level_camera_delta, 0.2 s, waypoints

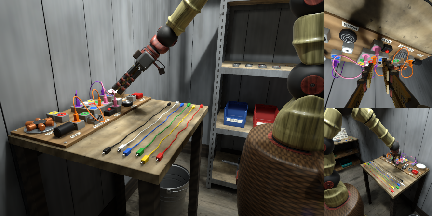R -172 193 859, -70 71 -9, 12 -1 -99, 25. Base. Camera 310, 0 31 95, 100 0 0

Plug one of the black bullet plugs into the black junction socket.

R490473497495505497500 B500500500
